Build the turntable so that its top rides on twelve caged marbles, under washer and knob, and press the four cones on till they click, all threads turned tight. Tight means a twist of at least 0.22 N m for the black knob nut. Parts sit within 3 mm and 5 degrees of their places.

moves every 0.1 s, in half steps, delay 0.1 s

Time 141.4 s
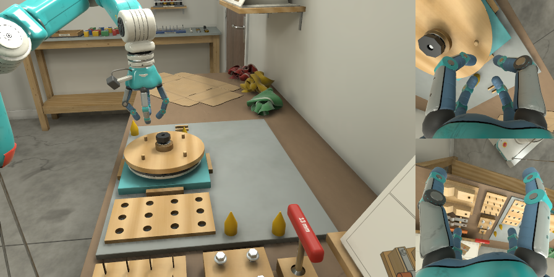C526 R430526298500600501539500592126t500427623i572500623m500572623r428500623e379485247 L456577434501600500402501482038t500526623i526500623m500474623r474500623e415499489

L467510552500464500500
L466510554500464500500
L466512554500464500500
L467512552500464500500
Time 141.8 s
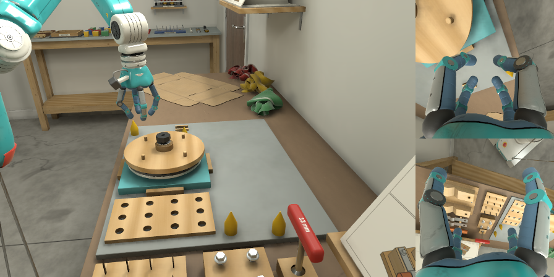C526 R430526298500600501539500592126t500427623i572500623m500572623r428500623e379485247 L449579445500600500410500456038t500526623i526500623m500474623r474500623e403485485

L467512550500466500500
L469514550500468500500
L471514546500470500500
L478514537500474500500
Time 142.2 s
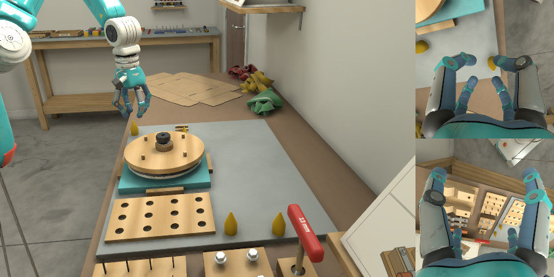C526 R430526298500600501539500592126t500427623i572500623m500572623r428500623e379485247 L441583458500600500427500432038t500526623i526500623m500474623r474500623e395477480

L484516525500476500500
L491512515500482500500
L496504506500492500500
hold
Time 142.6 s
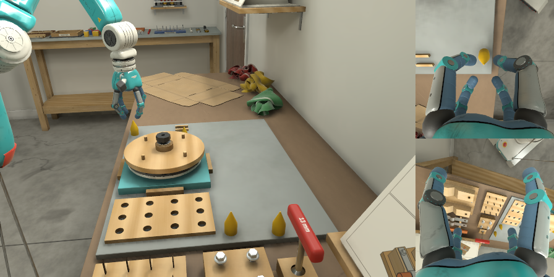C526 R430526298500600501539500592126t500427623i572500623m500572623r428500623e379485247 L439587462500600500438500421038t500526623i526500623m500474623r474500623e395477480

L498498500
hold
L500510500
L502532500
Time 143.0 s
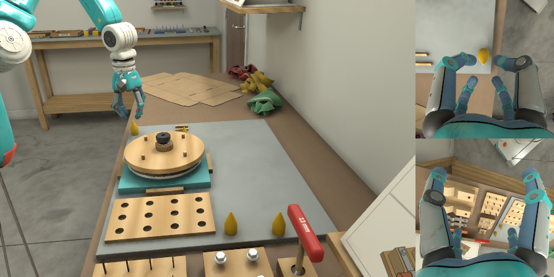C526 R429526298500600501539500592126t500427623i572500623m500572623r428500623e379485247 L438587462500600500438500421038t500526623i526500623m500474623r474500623e396477480

L504548500
L502552500
L500540498
hold
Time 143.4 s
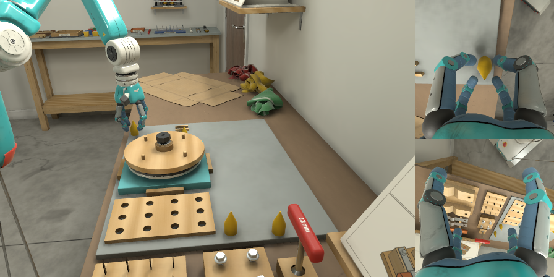C526 R430526298500600501539500592126t500427623i572500623m500572623r428500623e379485247 L439597462500600500438500421038t500526623i526500623m500474623r474500623e403483483

hold
hold
L500498502
Lt500493500i494500500m500505500r505500500
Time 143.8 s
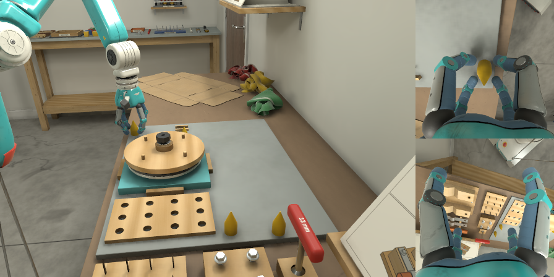C526 R430526298500600501539500592126t500427623i572500623m500572623r428500623e379485247 L439598462500600500438500421038t500526623i526500623m500474623r474500623e404484484

Lt500490500
L498498500t500495500i494500500m500506500r505500500
Lt500496500i494500500m500506500r505500500
Lr505500500
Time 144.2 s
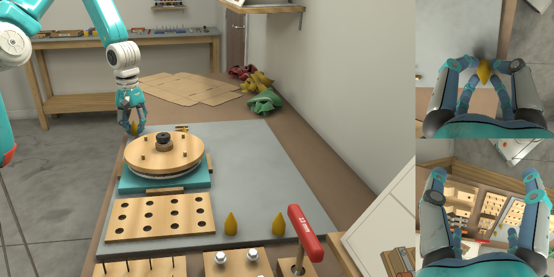C526 R430526298500600501539500592126t500427623i572500623m500572623r428500623e379485247 L439598462500600500438500421025t500518623i520500624m500480623r479500623e404484484

Lt500496499i495500498m500505498r505500498
Lt500493497i490500495m500509495r509500496
Li491500495r507500496
L503488492500496500500i492500496m500507497
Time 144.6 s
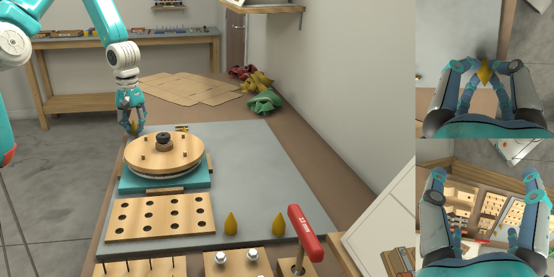C526 R430526298500600501539500592126t500427623i572500623m500572623r428500623e379485247 L439598462500600500438500421019t500516623i516500623m500483622r483500622e404484484

L512472473500488500500m500508497r507500497
L521456451500482500500t500494497
L528448432500478500500i492500496
L535446420500476500500
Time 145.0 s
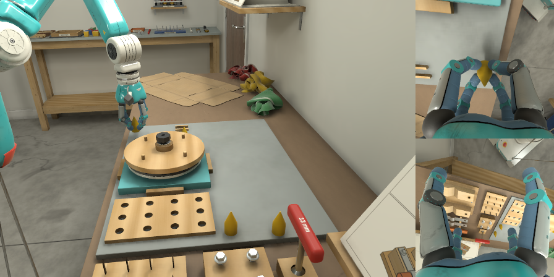C526 R430526298500600500539500592126t500427623i572500623m500572623r428500623e379485247 L442592454500600500446500416019t500516623i516500623m500483622r483500622e404484483

L535446416498474500500t500494497
L535446416498474500500
L537446416500474500500
L533452426500476500500
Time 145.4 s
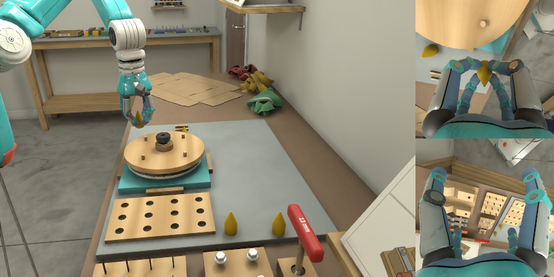C526 R429526298500600501539500592126t500427623i572500623m500572623r428500623e379485247 L451579434500600500465500406019t500516622i516500622m500483622r483500622e413496488

L526466442498480500500
L517480459498484500500
L507492480
hold
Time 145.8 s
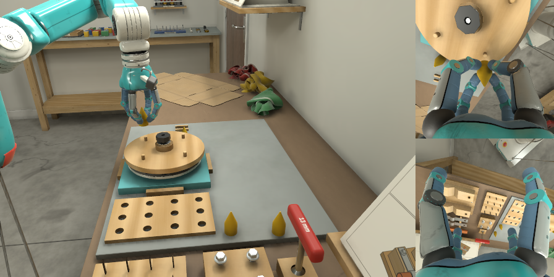C526 R430526298500600501539500592126t500427623i572500623m500572623r428500623e379485247 L456574425500600499476500403019t500516622i516500622m500483622r483500622e422510489

hold
hold
L498498502
L498506500
L498526500
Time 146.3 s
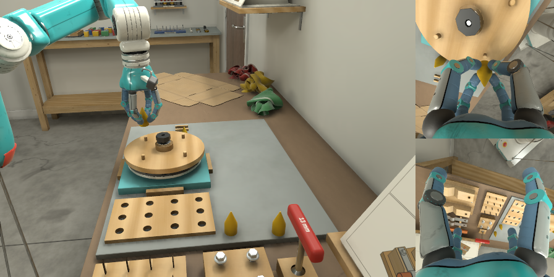C526 R430526298500600501539500592126t500427623i572500623m500572623r428500623e379485247 L456575425500600500476500403019t500516622i516500622m500483622r483500622e423511489

L498538500
L498532500
L498524500
L498520500
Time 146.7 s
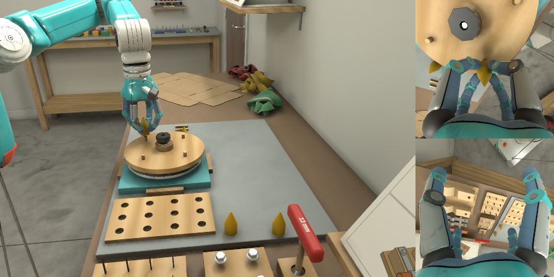C526 R430526298500600501539500592126t500427623i572500623m500572623r428500623e379485247 L456582425500600500476500403019t500516622i516500622m500483622r483500622e424516489

L498514500e504506498
Le502500498
L500498500
hold
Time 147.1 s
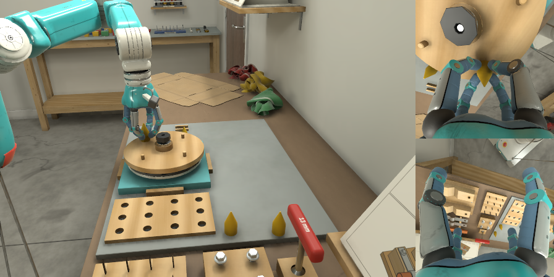C526 R430526298500600501539500592126t500427623i572500623m500572623r428500623e379485247 L456585424500600500476500403019t500516622i516500622m500483622r483500622e425517489

hold
L500506502502500500500t500491495i489500495m500512494r510500495
L498514500t500484491i480500489m500521488r520500489
L498520500500500500500t500478486i471500480m500530479r529500481
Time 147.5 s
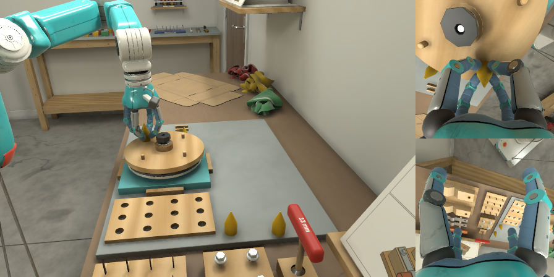C526 R429526298500600501539500592126t500427623i572500623m500572623r428500623e379485247 L456585424500600500476500403018t500515622i516500622m500484622r484500622e425517489

L498524502t500476484i468500477m500533476r531500478
L498524504t500475483i466500473m500534474r533500475
L498520504
L498508504
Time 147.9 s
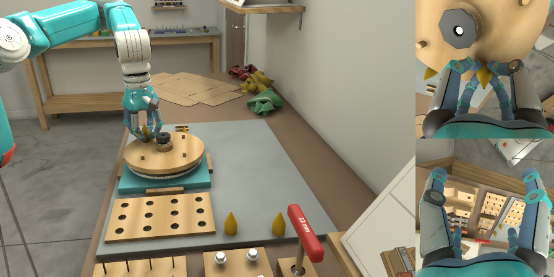C526 R429526298500600501539499592126t500427623i572500623m500572623r428500623e379485247 L456586424501600500476500403016t500514621i515500621m500484621r485500621e426518489

L498498502
L498494502
L498490500
Lt500477485i469500477m500531478r530500478
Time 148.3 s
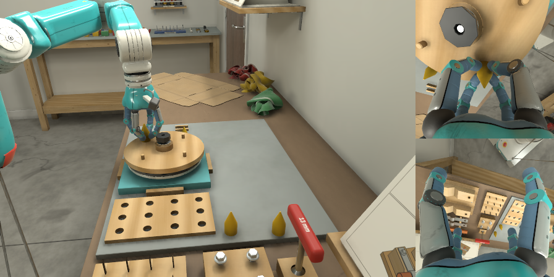C526 R430526298500600501539500592126t500427623i572500623m500572623r428500623e379485247 L456585425500600500476500403016t500515622i515500621m500485621r485500621e425518489

Lt500482490i475500485m500525485r524500485
Lt500480488i472500481m500528481r527500482
Lt500481488i473500482m500527482r526500483
Lt500486493i480500489m500520489r519500490
Lt500495498i493500497m500507497r507500497
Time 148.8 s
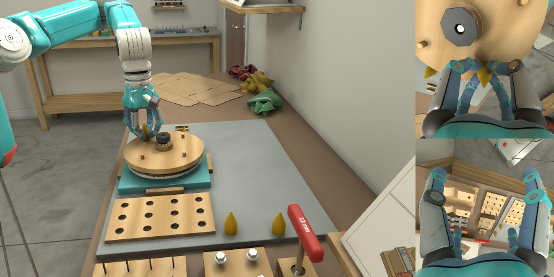C526 R430526298500600501539500592126t500427623i572500623m500572623r428500623e379485247 L456585424500600500476500403017t500515622i515500622m500484621r484500621e425517489

L498498500t500501500i501500500m500499500r499500500
Lt500502500i502500500m500498500r498500500
L498498502t500503499i503500499m500497499r497500499
L498486502t500504499i503500499m500497499r497500499
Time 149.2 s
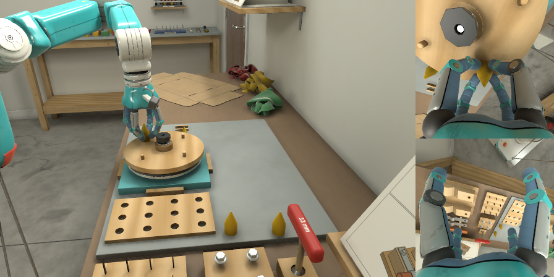C526 R430526298500600501539500592126t500427623i572500623m500572623r428500623e379485247 L456585424500600500476500403022t500517623i517500622m500482622r482500622e425517489

L498474500500498500500t500505500i505500500m500495500r495500500
L498462500500492500500t500505501i505500501m500496501r496500501
L500454502500486500500i504500501m500496501r496500501
L506452506500478500500t500502501i503500501m500498501r498500501
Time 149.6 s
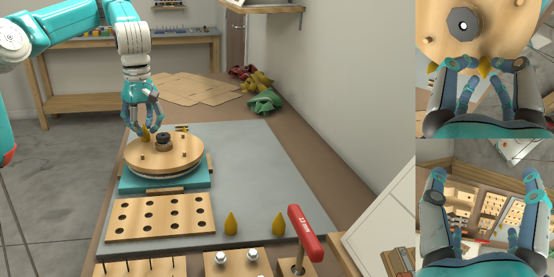C526 R430526298500600501539500592126t500427623i572500623m500572623r428500623e379485247 L456580424500600500478500402031t500522622i522500622m500478622r478500622e424514489

L511454513500472500500r498500501
L520470527500470500500m500499501
L530488538500466500500
L535502542500464500500
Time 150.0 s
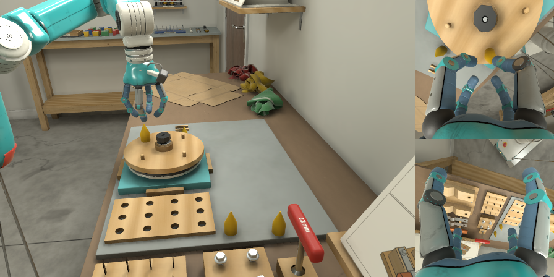C526 R430526298500600501539500592126t500427623i572500623m500572623r428500623e379485247 L458572427500600500498500400035t500524623i524500623m500476623r476500623e421508489

L535508542500464500500
L535512542500464500500
L533514542500464498500
L533516542500464498500
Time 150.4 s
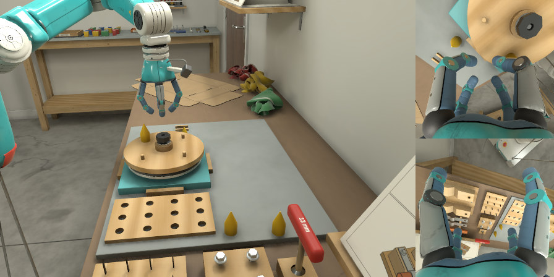C526 R430526298500600501539500592126t500427623i572500623m500572623r428500623e379485247 L467574438500600500528500404036t500524623i524500623m500475623r475500623e418505489

L533518540500464500500
L532522538500468500500
L528526534500472498500
L520528525500476498500
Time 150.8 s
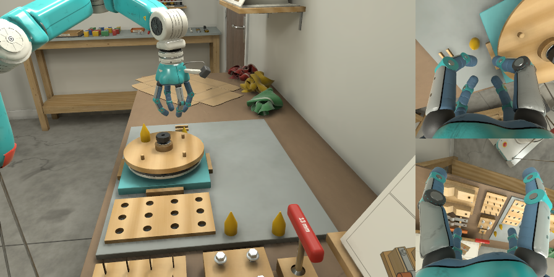C526 R430526298500600501539500592126t500427623i572500623m500572623r428500623e379485247 L475579446500600500552500414036t500524623i524500623m500475623r475500623e419507489

L513532519500480500500
L507528510
L502520504
L498508500
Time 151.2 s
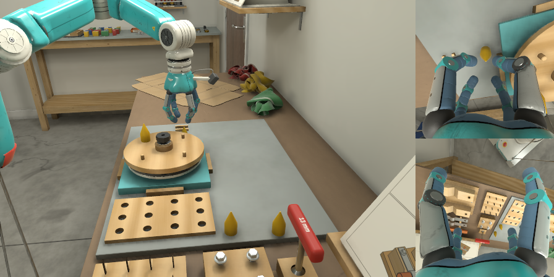C526 R430526298500600501539500592126t500427623i572500623m500572623r428500623e379485247 L477585449500600500561500421036t500524623i524500623m500475623r475500623e421511490

hold
hold
L500520498
L500540496
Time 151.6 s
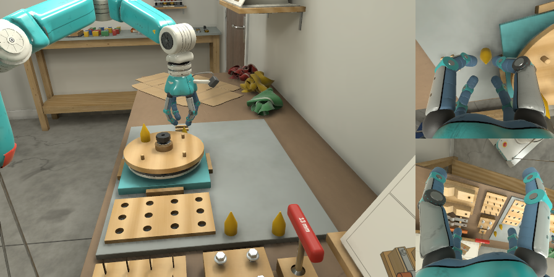C526 R430526298500600501539500592126t500427623i572500623m500572623r428500623e379485247 L477586449500600500561500421036t500524623i524500623m500475623r475500623e421511490

L500544498
L500536500
L498524500
L498516500
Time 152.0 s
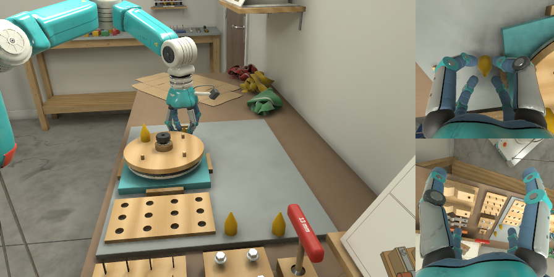C526 R430526298500600501539500592126t500427623i572500623m500572623r428500623e379485247 L478595449500600500561500421036t500524623i524500623m500475623r475500623e423517490

hold
hold
hold
L498498500t500495500i497500500m500505500r503500500
Li496500500r504500500
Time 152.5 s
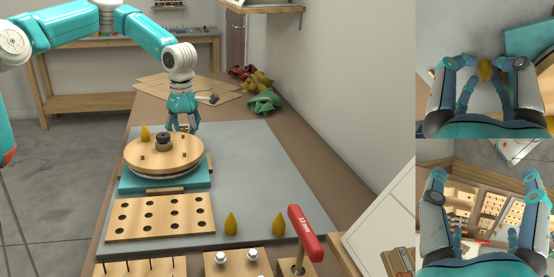C526 R430526298500600501539500592126t500427623i572500623m500572623r428500623e379485247 L478598449500600500561500421035t500524623i524500623m500475623r476500623e423519490

Lt500495500i496500500m500505500r504500500
Lt500495500i496500500m500506500r504500500
Li496500500r504500500
Lt500499500i499500500m500502500r501500500
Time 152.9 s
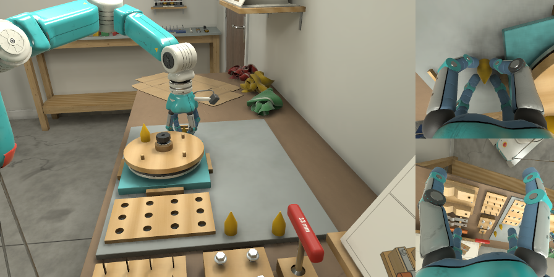C526 R430526298500600501539500592126t500427623i572500623m500572623r428500623e379485247 L478598449500600500561500421022t500517623i520500623m500482624r480500623e423519490

L500492500t500496498i495500498m500506497r505500498
L500468500500502500500t500492496i490500495m500511494r510500495
L498440498500504500500t500491495i488500494m500513493r512500494
L499418480500508500500m500512494r509500496
